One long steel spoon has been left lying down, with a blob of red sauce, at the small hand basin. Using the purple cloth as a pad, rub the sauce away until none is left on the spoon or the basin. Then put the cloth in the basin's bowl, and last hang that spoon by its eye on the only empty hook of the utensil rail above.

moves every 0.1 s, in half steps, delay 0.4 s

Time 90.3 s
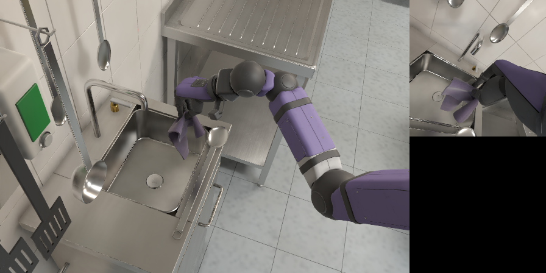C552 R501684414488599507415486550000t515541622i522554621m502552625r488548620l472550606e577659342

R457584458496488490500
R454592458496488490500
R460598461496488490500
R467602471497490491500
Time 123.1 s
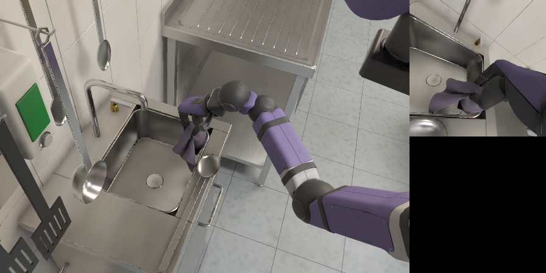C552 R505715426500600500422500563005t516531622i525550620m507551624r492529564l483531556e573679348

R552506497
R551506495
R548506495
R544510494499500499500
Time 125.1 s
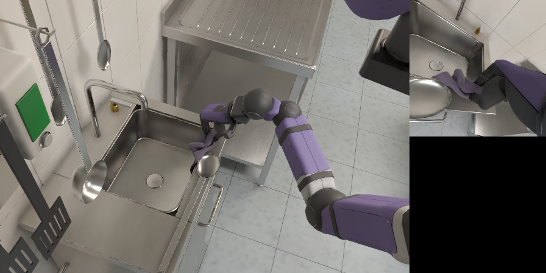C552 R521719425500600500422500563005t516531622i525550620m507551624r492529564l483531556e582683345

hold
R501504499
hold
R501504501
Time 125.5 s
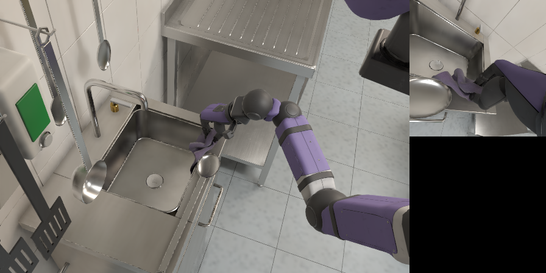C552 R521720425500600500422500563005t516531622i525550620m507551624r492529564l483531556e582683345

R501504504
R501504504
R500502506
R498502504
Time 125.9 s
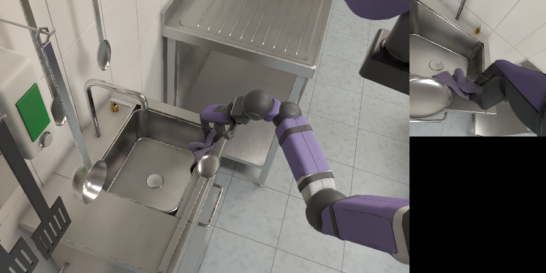C552 R521720425500600500422500563005t516531622i525550620m507551624r492529564l483531556e582683345

R496504498
R494504494
R493504490
R496504487
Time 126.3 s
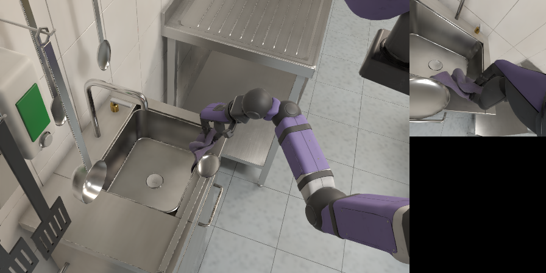C552 R521720426501600500422500563004t516531622i525550620m507551624r492529564l483531556e581682346

R497504486
R502504490
R506504494
R508504500
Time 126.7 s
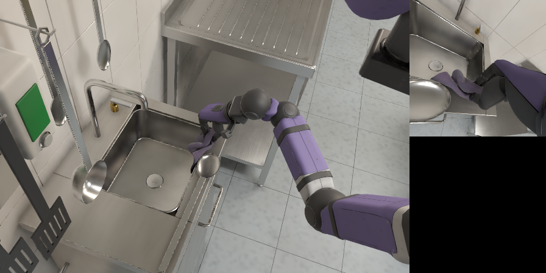C552 R520720425500600500422500563004t516531622i525550620m507551624r492529564l483531556e581683345

R508504506
R507504513
R505504514
R503504511
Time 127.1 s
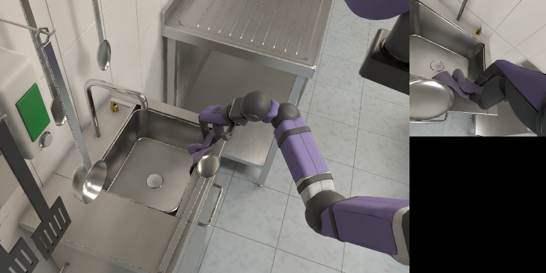C552 R520720424500600500422500563004t516531622i525550620m507551624r492529564l483531556e581683344

R498504507
R496504501
R493504496
R492504489
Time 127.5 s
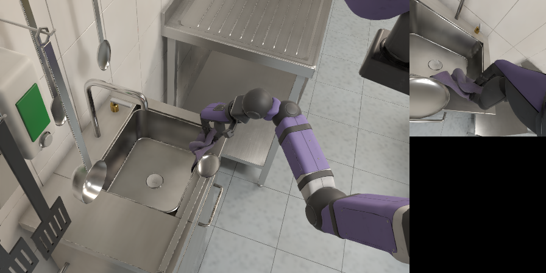C552 R521720426500600500422500563004t516531622i525550620m507551624r492529564l483531556e582682346

R493504484
R498504483
R502504484
hold
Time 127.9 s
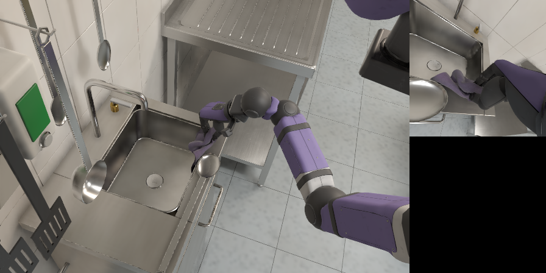C552 R520720426500600500422500563004t516531622i525550620m507551624r492529564l483531556e581682346

R504504502
R505504509
R504504507
R503504503
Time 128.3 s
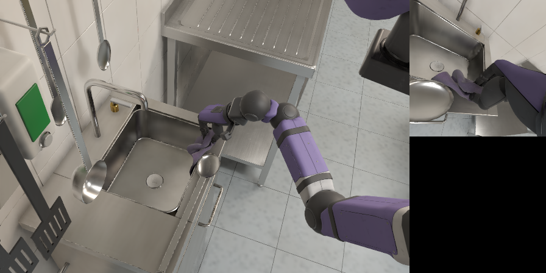C552 R520720424500600500422500563004t516531622i525550620m507551624r492529564l483531556e581683344

hold
hold
hold
hold
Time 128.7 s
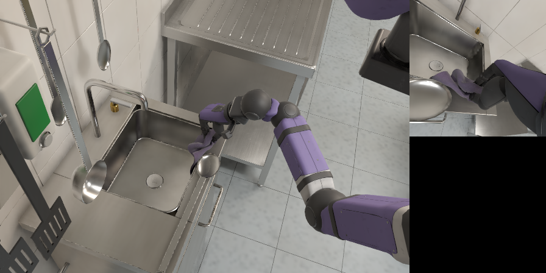C552 R520720425500600500422500563004t516531622i525550620m507551624r492529564l483531556e581683345

hold
hold
hold
hold
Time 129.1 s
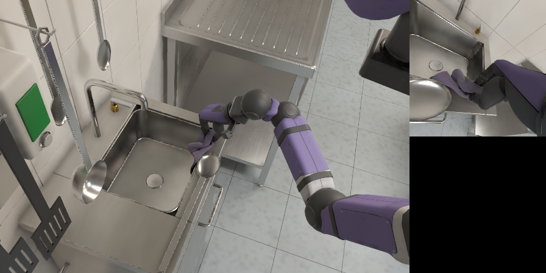C552 R520720425500600500422500563004t516531622i525550620m507551624r492529564l483531556e581683345

hold
hold
R489496503
R476488507
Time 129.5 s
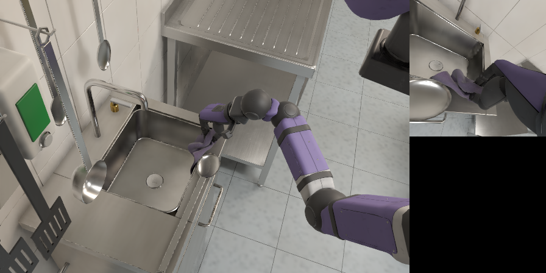C552 R520720425500600500422500563004t516531622i525550620m507551624r492529564l483531556e581683345

R460496508
R453510506
R456518503
R466516505501502501500
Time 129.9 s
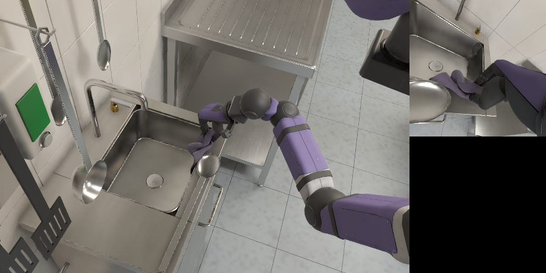C552 R519719426501600500422501563004t516531623i525550620m507551624r492529564l483531556e581682345

R482510501
hold
hold
hold
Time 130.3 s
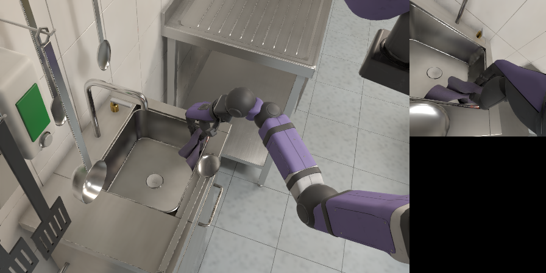C552 R510721427500600500422501563004t516531623i525550620m507551624r492529564l483531556e576681346

hold
hold
hold
hold
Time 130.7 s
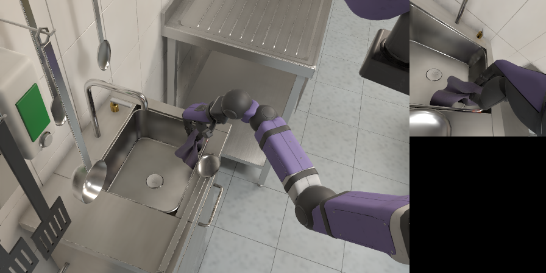C552 R508722427500600500423500563004t516531623i525550620m507551624r492529564l483531556e575681346

hold
hold
hold
hold
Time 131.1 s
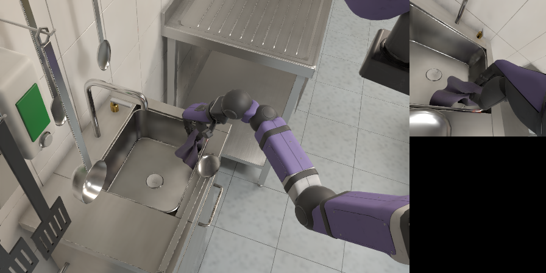C552 R508722427500600500423500563004t516531623i525550620m507551624r492529564l483531556e575681346

hold
hold
hold
hold
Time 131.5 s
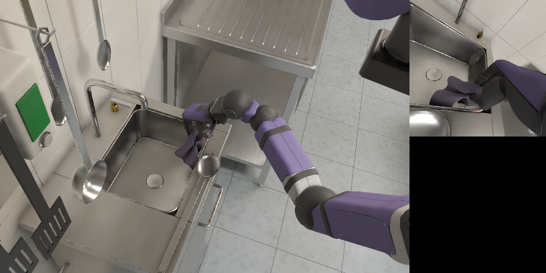C552 R508722427500600500423500563004t516531623i525550620m507551624r492529564l483531556e575681346

hold
hold
hold
hold
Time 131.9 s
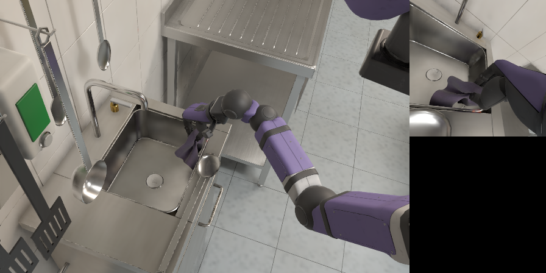C552 R508722427500600500423500563004t516531623i525550620m507551624r492529564l483531556e575681346

hold
hold
hold
hold
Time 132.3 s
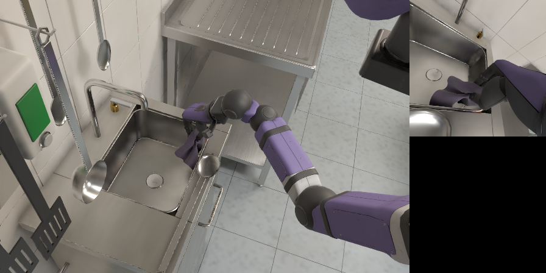C552 R508722427500600500423500563004t516531623i525550620m507551624r492529564l483531556e575681346

hold
hold
hold
hold
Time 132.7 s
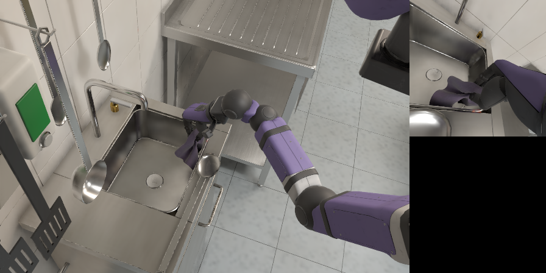C552 R508722427500600500423500563004t516531623i525550620m507551624r492529564l483531556e575681346

hold
hold
R506496500494500494500
R513492502490500490500
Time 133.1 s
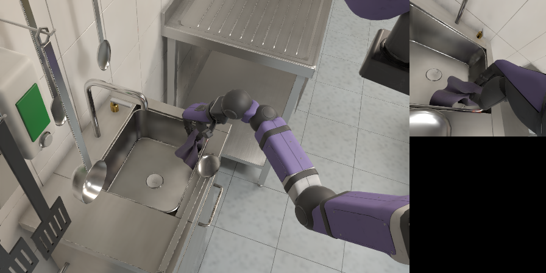C552 R508722427500600500423500563004t516531623i525550620m507551624r492529564l483531556e575681346

R517488506488500487500
R518490502488502484500
R518488502488502484500
R518490502485502484500t505542478
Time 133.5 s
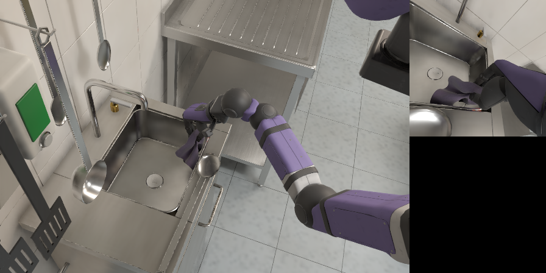C552 R509722427503600498423504563004t516531623i525550620m507551624r492529564l483531556e575680347

R521488505485502484500
R520490503488502484500
R516494502489500486500
R510500502489500488500
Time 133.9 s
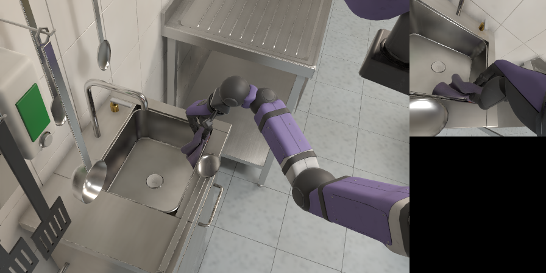C552 R514719427513598489425517563004t516530623i525549620m507550624r492529564l483531556e573675353

R503506503493500493500
R499516501
R497514500499500499500
hold
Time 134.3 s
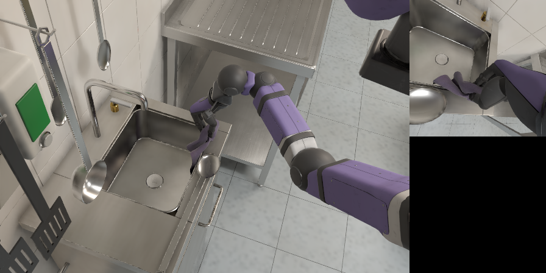C552 R518718427523595480428531562004t516530623i525549619m507550624r492529564l483531556e571667361

hold
hold
hold
hold
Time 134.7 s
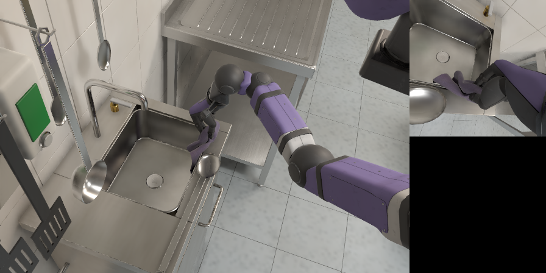C552 R518720428525594477429534561004t516530623i525549619m507550624r492529564l483531556e570666362

R501502499
R501504499
R501504499
R503506500
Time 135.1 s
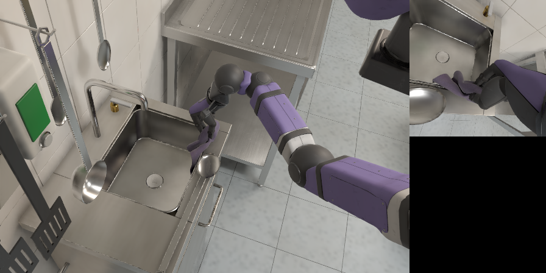C552 R518720428525594477429534561004t516530623i525549619m507550624r492529564l483531556e570666362

R504506499
hold
R503504497
hold
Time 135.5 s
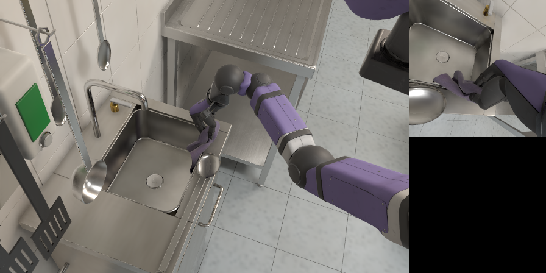C552 R518720428525594477429534562004t515530623i525549619m507550624r492529564l483531556e570666362

R503506497
hold
R503506494
R502506493
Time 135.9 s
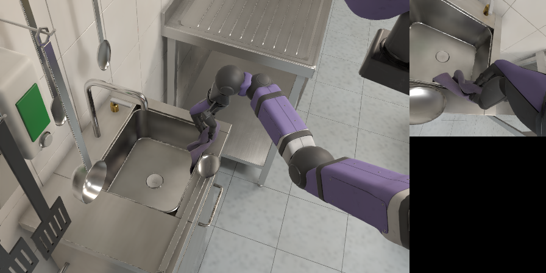C552 R518721427525594477429534562004t515530623i525549619m507550624r492529564l483531556e570667362

R502506490
R500506489
R499506487
R499506487
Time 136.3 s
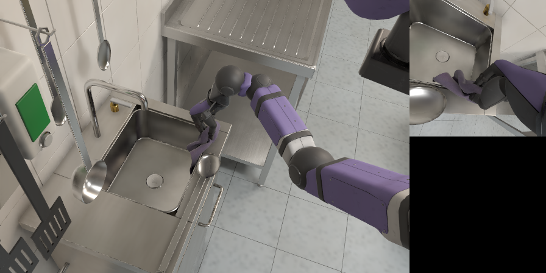C552 R518721427525594478429534562004t515530623i525549619m507550624r492529564l483531556e570667362

R500508489
R500508489
R499506487
R500506486
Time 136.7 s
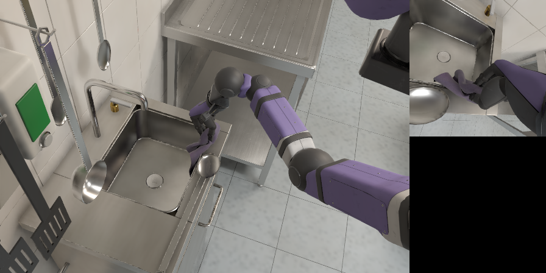C552 R518721426525594478429534562004t515530623i525549619m507550623r492529564l483531556e570667361

R500506486
R500506489
R500508489
R499506487
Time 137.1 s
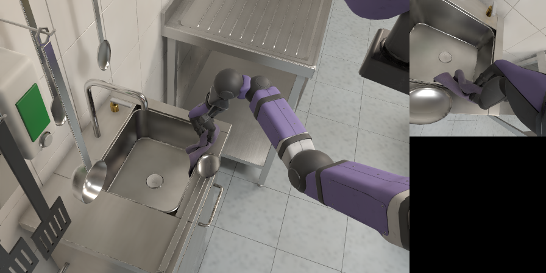C552 R517721424525594478429534562004t515530623i525549619m507550623r492529564l483531556e570668360

hold
R500508492
hold
R500506494
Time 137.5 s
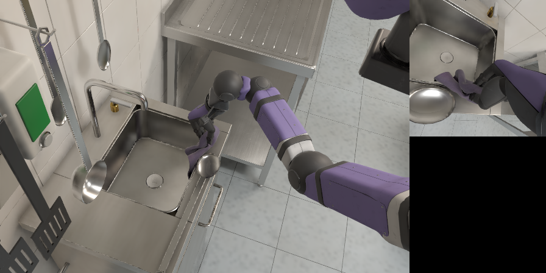C552 R517721423525594478429534562004t515530623i525549619m507550623r492529564l483531556e570669360

R503506497
R504506499
R504506502
R504506504
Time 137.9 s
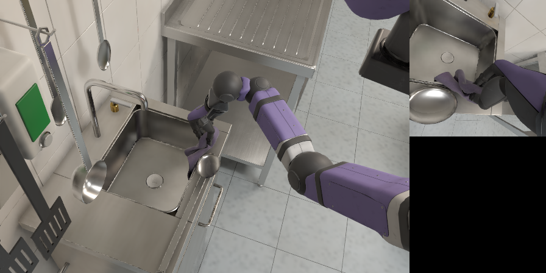C552 R517721422525594478429534562004t515530623i525549619m507550623r492529564l483531556e570669359

R506506506
R507506507
R507506507
R506506506
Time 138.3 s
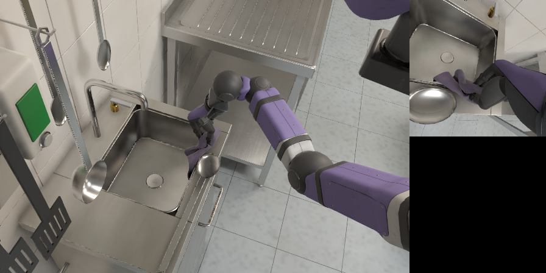C552 R517721423525594477429534562004t515530623i525549619m507550623r492529564l483531556e570668360

R507504504
R507504504
R507506507
R506506506
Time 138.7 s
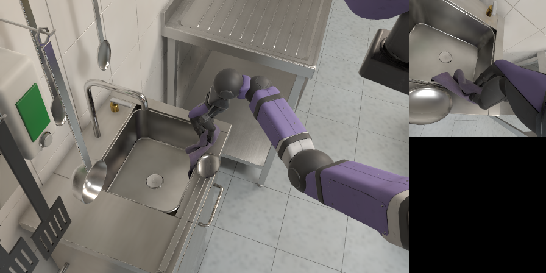C552 R517721425525594477429534562004t515530623i525549619m507550623r492529564l483531556e570668360

R506504506
R507506504
R506506506
R506506506
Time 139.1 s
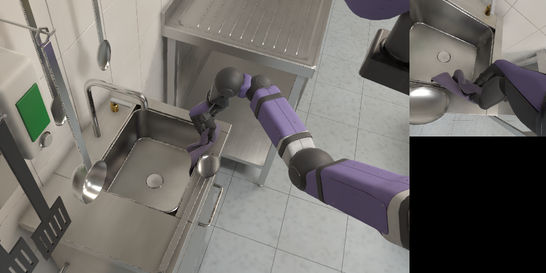C552 R518721426525594477429534561004t515530623i525549619m507550623r492529564l483531556e570667361

R507506504
R506506500
hold
R503504497
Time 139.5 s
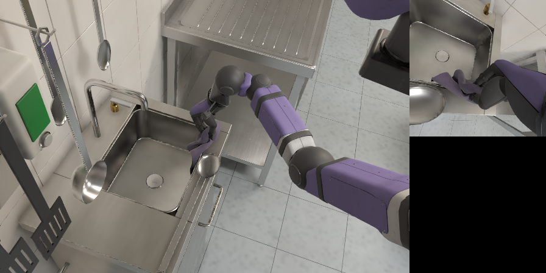C552 R518721428525594477429534562004t515530623i525549619m507550623r492529564l483531556e570667362

hold
hold
R503506497
hold
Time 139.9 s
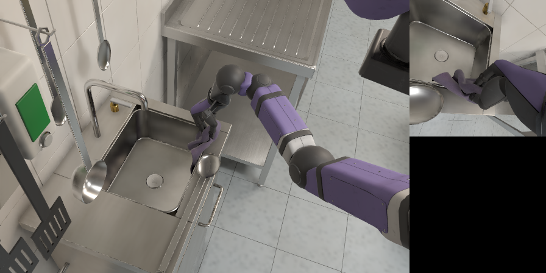C552 R519721429525594477429534562004t515530623i525549619m507550623r492529564l483531556e570666362

hold
hold
hold
hold
